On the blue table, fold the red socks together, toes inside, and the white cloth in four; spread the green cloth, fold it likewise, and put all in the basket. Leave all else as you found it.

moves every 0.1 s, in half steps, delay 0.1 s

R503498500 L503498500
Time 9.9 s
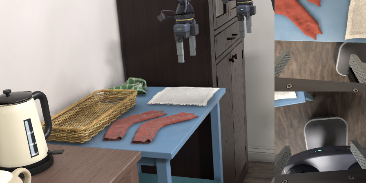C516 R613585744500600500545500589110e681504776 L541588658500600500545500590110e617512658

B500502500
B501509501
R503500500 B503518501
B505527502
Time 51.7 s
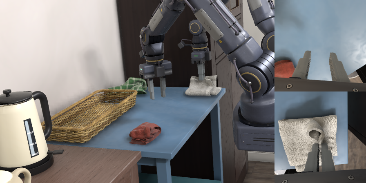C516 R562630736500600500542500591004e607512707 L511621653500600500593500538033e539518594

R511538520
R507532515
R503518508
hold
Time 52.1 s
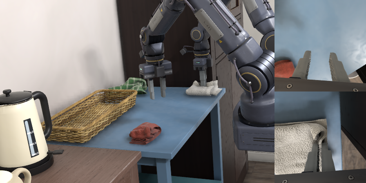C516 R564638741500600500542500591004e602516712 L511621653500600500593500538033e539518594

R502498499
hold
R502500499500500500518
hold
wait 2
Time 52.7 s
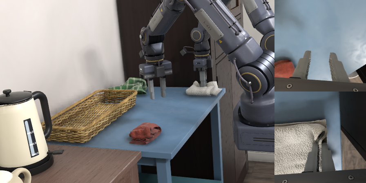C516 R564638741500600500542500591004e602516712 L511621653500600500593500538033e539518594

hold
hold
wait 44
R502496499
R504482505
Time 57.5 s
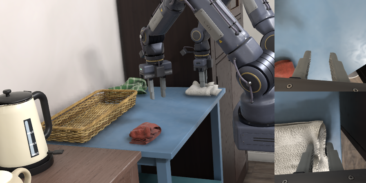C516 R564637741500600500542500591022e602516712 L511621653500600500593500538033e539518594

R505466509
R491448502500494500500
R472438487500486500500
R442452469500472500500
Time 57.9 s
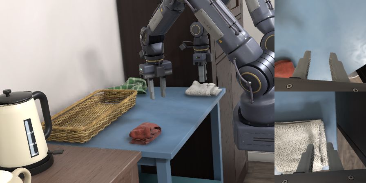C516 R563630742500600500540500592022e606514711 L511621653500600500593500538033e539518594

R419474457500462500500
R406488450500456500500
R406490452500454500500
R404492459500450500500
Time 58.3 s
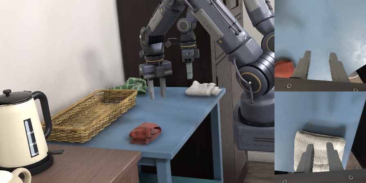C516 R547625733500600500515500599022e602514708 L510621653500600500593500538033e539518594

R398496471501446502505
R397502490501442502500
R398504507501440502511
R400508526501436502500
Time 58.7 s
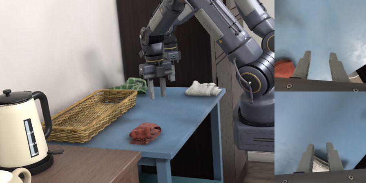C516 R526624729500600500475500597022e589520709 L511621653500600500593500538033e539518594

R405512538501436502515
R408514542501436502500
R417512538501442502503
R434508530501454502500
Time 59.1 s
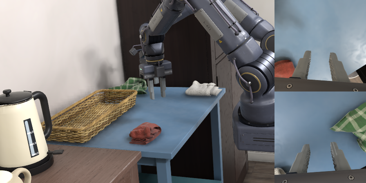C516 R506627736500600500436500577041e576533714 L510621653500600500593500538033e540518594

R455504521501468502500
R477500510501482502500
hold
hold
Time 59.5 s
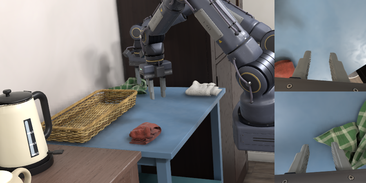C516 R498628740500600501421499562040e569543716 L511621653500600500593500538033e540518594

hold
R500516497501502502500
R502536496501504502500
R502552496
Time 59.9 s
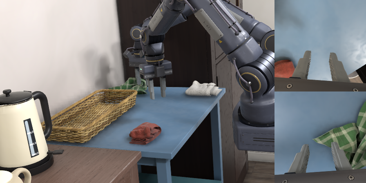C516 R497630739499600501422498562040e569543716 L511621653500600500593500538033e540518594

R502554496
R500546497500502503500
R500534497
R502516499
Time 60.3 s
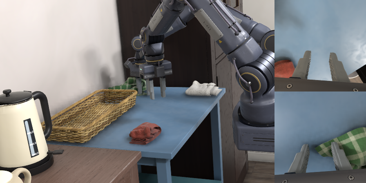C516 R497641739498600501423498564040e566548717 L510621653500600500593500538033e540518594

R502506499500500500490
R498506501
R495506504499500498481
R494506505
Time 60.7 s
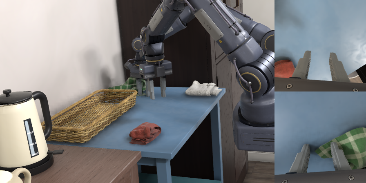C516 R497641740497600502423497564031e566548718 L511621653500600500593500538033e539518594

R497506502499500498490
R494506505499500498490
R494506505499500498493
R495506504499500498494
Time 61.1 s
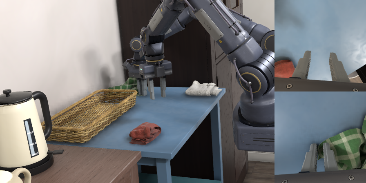C516 R495641741498600502423497564005e565550718 L511621653500600500593500538033e539518594

R498506501
R500506503
hold
hold
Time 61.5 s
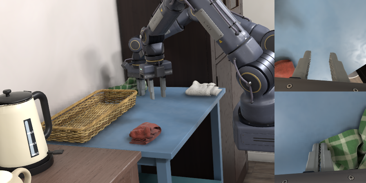C516 R494641742498600501423498564002e564552718 L511621653500600500593500538033e539518594

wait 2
R503502498
R509492493
R517478486
R523460481
R528450478499500498500
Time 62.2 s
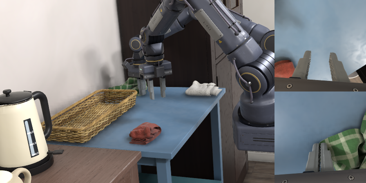C516 R496640741498600501423498564002e565550717 L510621653500600500593500538033e540518594

R527454479
R519466482
R511482491
R505492496
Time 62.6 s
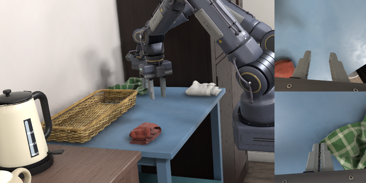C516 R500631737499600501423499564002e570541716 L511621653500600500593500538033e540518594

hold
hold
hold
R510484490 L496498501
R521466478500504500500 L488498504
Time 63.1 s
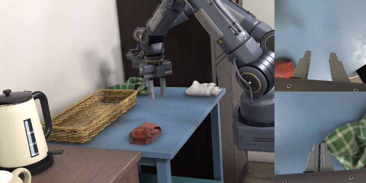C516 R501631736499600500423499564002e571541716 L510621653500600500593500538033e540518594

R534442465500508500500 L479500506500498500500
R545428457499510498500 L471500508
R553418450499510498500 L466500509500498500500
R554414446500512500500 L466498512500498500500
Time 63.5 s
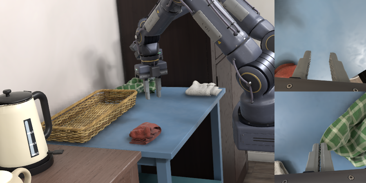C516 R508619729499600500426499568002e577531713 L505621654500600500592500538033e538520595

R554414446500512500500 L466500512
R553416448499512498500 L466498512500498500500
R554416446499512498500 L466500512500496500500
R553424442500512500500 L467500516
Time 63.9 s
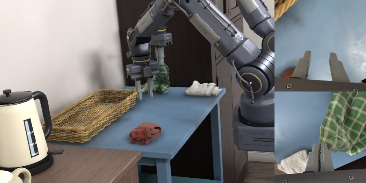C516 R519601719499600500432499574002e591518707 L498621657501600500592500540033e534523598

R555456431502516506500 L471502528502496499500
R554496424503518510500 L474504541502496499500
R547534424503518513500 L483508549500496500500
R539560428505516516500 L490510554501496502500
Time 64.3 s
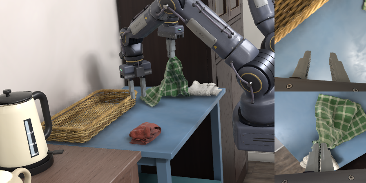C516 R530595705494600502441495581002e606510702 L492621663501600500590499543033e531528603

R538574432505514516500 L501510558501496502500
R541574439505512516500 L507510563
R544572449505510516500 L519512569500498500500
R546570461505508516500 L526514571
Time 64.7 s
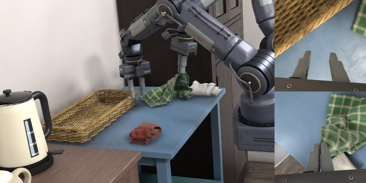C516 R539612691482598508452484586002e611508698 L492624678501600500589499545033e530536616

R545568467504506515500e490492475 L532516572
R545564469504506515500 L532514569
R538554474503504513500 L529512559
R528536480502504509500 L520508541
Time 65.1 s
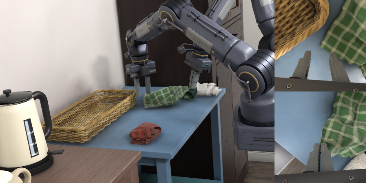C516 R547624685473596512456477587002e609506693 L498627691501600500589499545033e531541624

R514518489 L512504521
R506506495
hold
hold
hold
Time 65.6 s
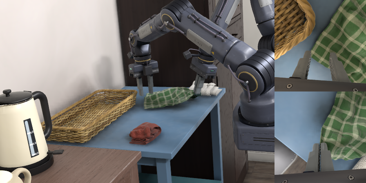C516 R549628684471595512458476587002e607506689 L500628695501600500589499545033e533544629

hold
L500498497
hold
L500498497
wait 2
L498508491502490499500
L496518483502480499505
L492532471500468500500
